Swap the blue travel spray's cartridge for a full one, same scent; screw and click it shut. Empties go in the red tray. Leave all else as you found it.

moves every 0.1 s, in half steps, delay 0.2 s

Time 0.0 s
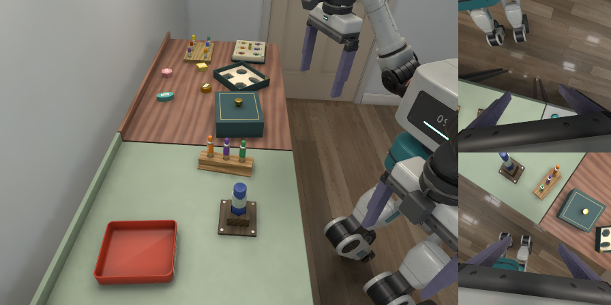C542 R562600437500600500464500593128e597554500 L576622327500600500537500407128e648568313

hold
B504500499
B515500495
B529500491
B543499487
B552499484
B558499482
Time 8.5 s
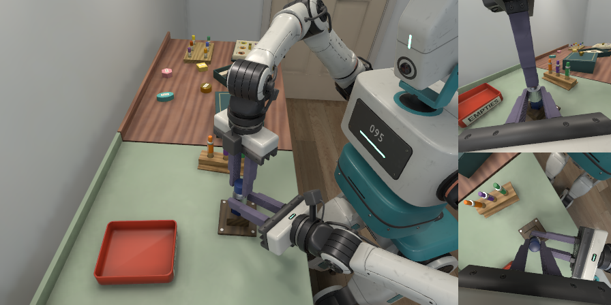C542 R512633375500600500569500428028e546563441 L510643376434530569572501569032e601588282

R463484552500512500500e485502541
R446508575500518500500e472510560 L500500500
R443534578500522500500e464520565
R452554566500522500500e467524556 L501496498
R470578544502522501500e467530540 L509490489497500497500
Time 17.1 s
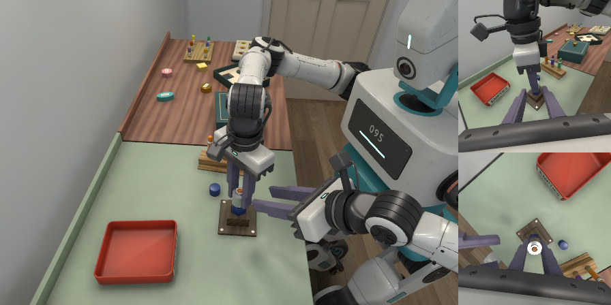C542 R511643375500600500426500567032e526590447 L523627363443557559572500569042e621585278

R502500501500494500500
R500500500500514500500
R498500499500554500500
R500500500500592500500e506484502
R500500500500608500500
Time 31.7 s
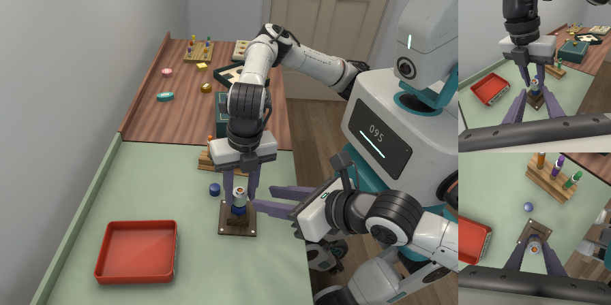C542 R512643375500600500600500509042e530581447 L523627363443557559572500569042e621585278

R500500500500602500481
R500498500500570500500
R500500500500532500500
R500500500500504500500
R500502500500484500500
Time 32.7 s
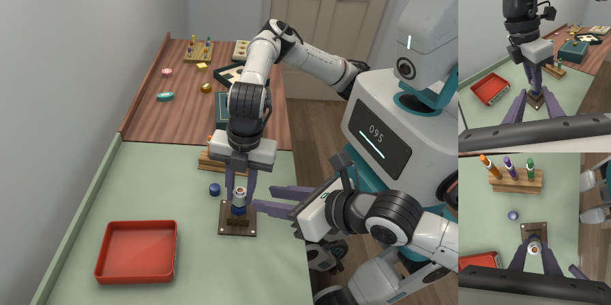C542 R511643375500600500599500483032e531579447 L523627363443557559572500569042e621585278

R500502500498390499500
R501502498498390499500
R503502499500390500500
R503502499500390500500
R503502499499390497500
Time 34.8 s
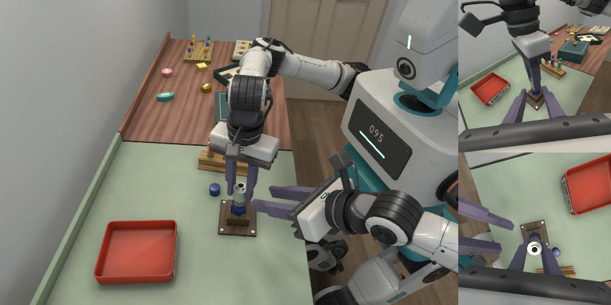C542 R512639375500600500409500542032e527590446 L523627363443557559572500569042e621585278

R503448523
R508440547500502500500
R512458573500504500500
R516486594501504498500e492492595
R516500605501504498500
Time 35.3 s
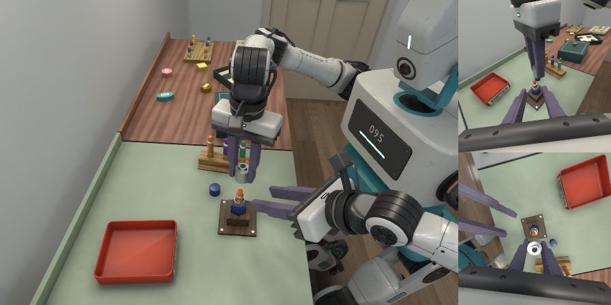C542 R513627382500600500410500543032e528585450 L523627363443557559572500569042e621585278

R518500606503506499500 L499502502
R519500604503506499500e515492602 L489510511e481500503
R518500606501504498500e523490603 L478522521e463498506
R518500606501504498500e525506600 L468532534
R518502606501504498500e526518592 L460540542
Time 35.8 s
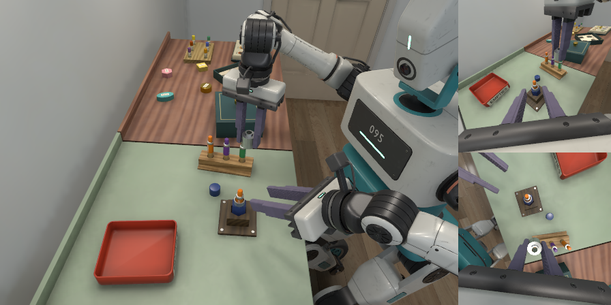C542 R518627413499600500412500547032e530583483 L520629365443557559572500569042e617585278

R518500606501504498500e531522590 L461540540
R516500605503506499500e537522586 L468532534
R517500603503506499500e542526581 L478524525
R518500599e546526576 L485516515
R515500582501502498500 L491506507
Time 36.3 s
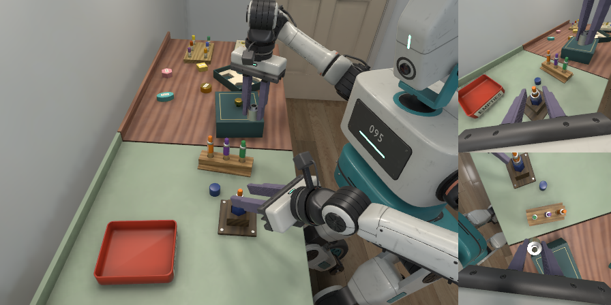C542 R523627441500600500414500552032e539590508 L512639375444557559573500569042e603579286

R510500559501504498500
R504500530
R501500509502500501500
hold
hold
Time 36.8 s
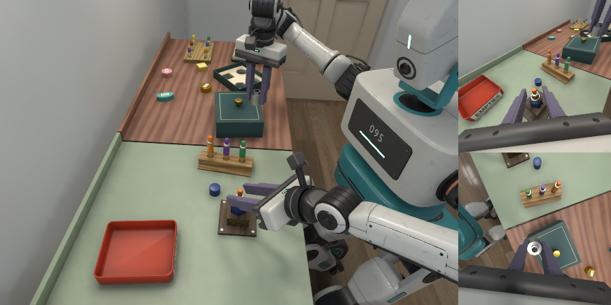C542 R525627455500600500415500553032e546594518 L510640376443557559572500569042e601578287

L500500500500500500470
hold
hold
hold
hold
hold
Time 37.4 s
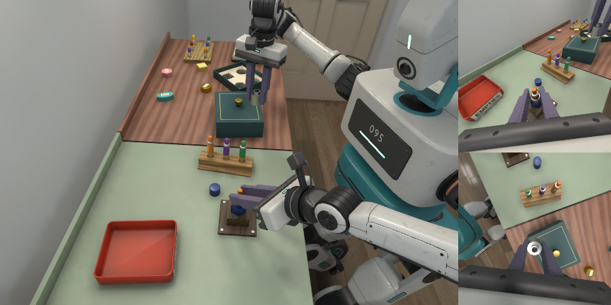C542 R525627455500600500415500553032e546594518 L510640376443557559572500569017e601578287

L500500500500500500495
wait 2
L500482500
L500460500
L500436500
L498422499497502501500
L486430492486506507500
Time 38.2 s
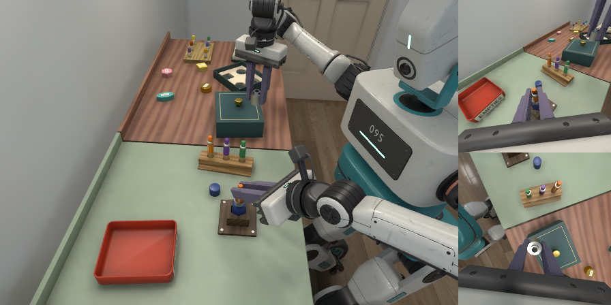C542 R525627455500600500415500553032e546594518 L510632376443557559572500569016e603578286

L471456486472512514500
R500500500 L456490481456522522500
L447518475441530527500
L443530471436532527500
L441532470435534524500e453484543
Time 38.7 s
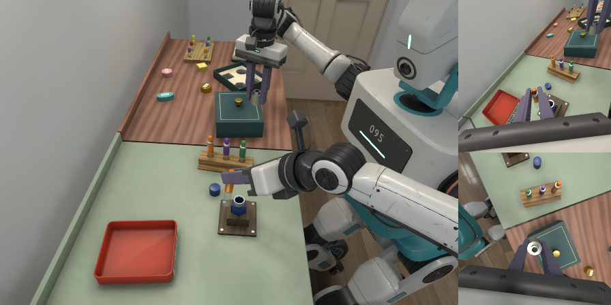C542 R525627455500600500415500553032e546594518 L502623371443566548580532551016e598575291

L441532470435538520500e452486547
L440532472435540516500
L441532470435540514500
L441532470436542512500
L441532470436542507500
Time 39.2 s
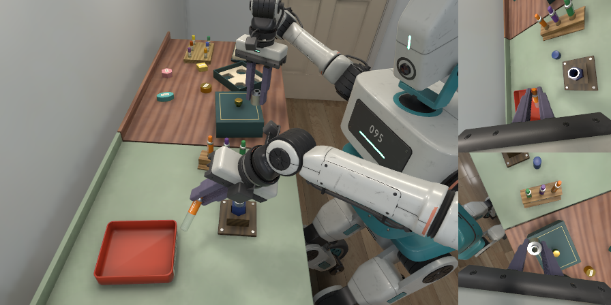C542 R525627455500600500415500553032e546594518 L485632364443579524579560491016e584573303

L441530470436544503500
L441530470437546499500
L443530471439546496500
L441530470439546491500
L443530471441546490500
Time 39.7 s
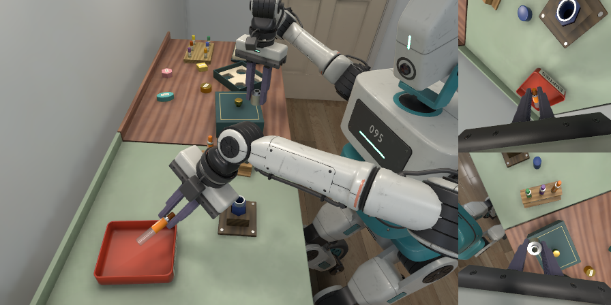C542 R525627455500600500415500553032e546594518 L471640356447585501563540434016e572577315

L453524478452538490500
L468516484466528492500
L484508491483514495500
L494502498494504499500
hold
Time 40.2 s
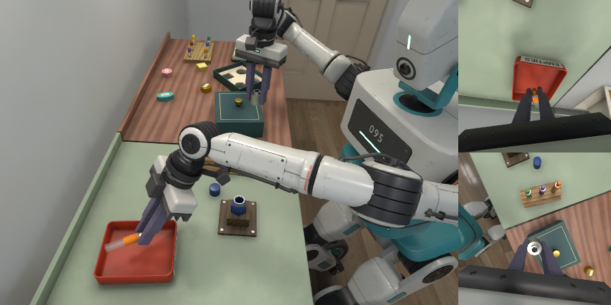C542 R525627455500600500415500553032e546594518 L459647350452586482537501407016e560586332

hold
L501512498
L503526499
L504538500e501504494
L504544500e499506493
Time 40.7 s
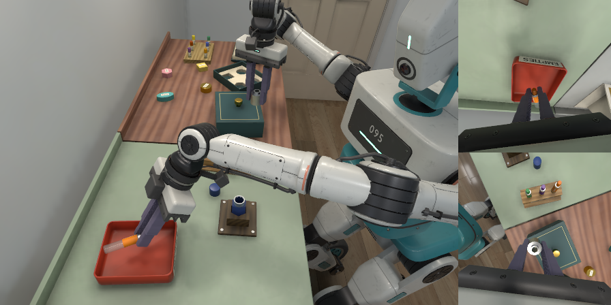C542 R525627455500600500415500553032e546594518 L459648350452586481537500407016e560587333

L504538500e499508493
L504528500500500500518
L502514501
hold
hold
